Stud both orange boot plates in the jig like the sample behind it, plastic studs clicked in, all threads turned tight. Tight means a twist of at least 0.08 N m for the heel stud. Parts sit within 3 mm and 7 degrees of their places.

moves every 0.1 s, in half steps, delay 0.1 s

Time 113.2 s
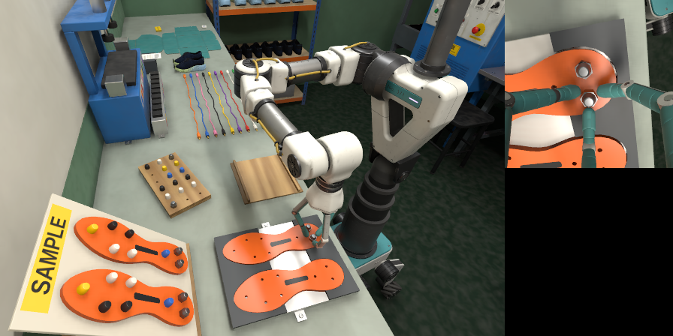C543 R546664357500600500592500460022t500482700i515508699m485509700e506590436

R502494499500376500500
R502498499500362500500
R503498501500358500500
R503498501500356500500
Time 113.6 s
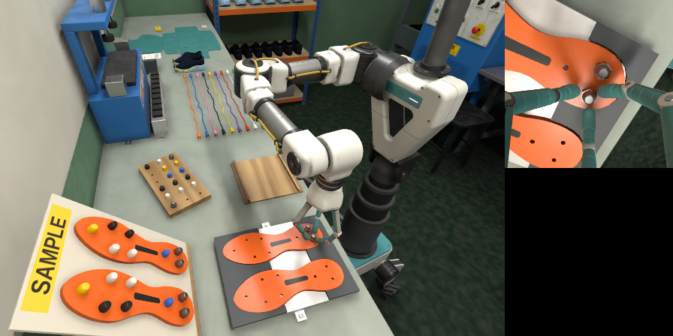C543 R546664357500600500596500529023t500482700i515509699m485509700e506590437

R503498501501356502500
R502498499501356502500
R503498498500356500500
R502498499500356500500
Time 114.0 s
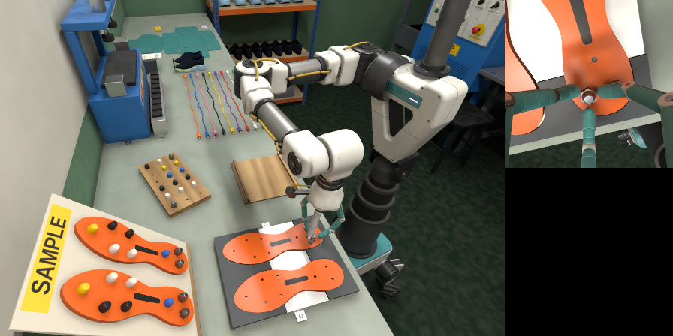C543 R546663358500600500540500591023t500482700i515509699m485509700e506591436

R502500499500354500500
R502498499498354501500
R503498498500356500500
R504498499500356500500
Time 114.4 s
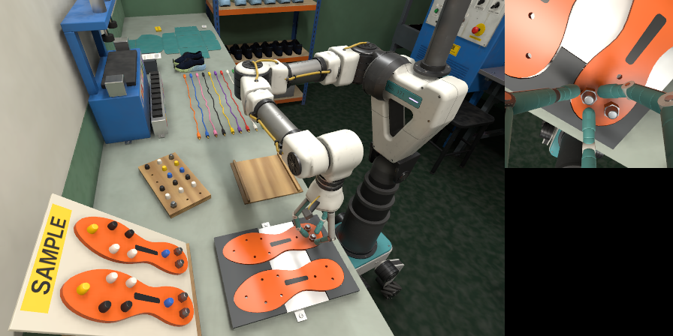C543 R546664357500600500456500590023t500482700i515509699m485509700e506592436

R503498501500356500500
R503498501500356500500
R502498499500356500500
R502498499500356500500
